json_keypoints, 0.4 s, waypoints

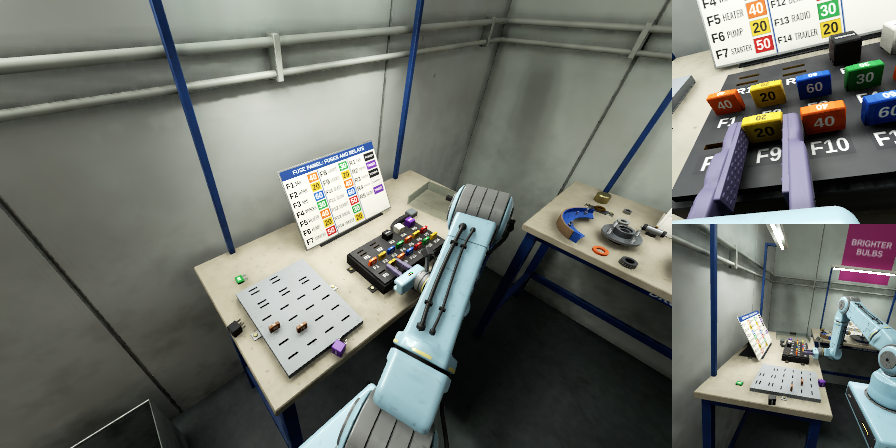R 387 -413 54, 100 0 -6, 0 -100 0, 28. Base. Head -38 38. Camera 7 131 712, 61 -49 -62, -62 -78 0
{"arm": {"points": [267.0, -413.5, 61.8, 386.8, -389.5, 54.3, 386.9, -437.1, 54.2]}, "base": [0.0, 0.0, 0.000], "head": [-0.670, 0.670]}

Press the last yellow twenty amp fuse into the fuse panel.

{"arm": {"points": [267.4, -412.7, 63.5, 387.1, -383.5, 55.2, 387.2, -441.3, 55.5]}, "base": [0.0, 0.1, 0.000]}
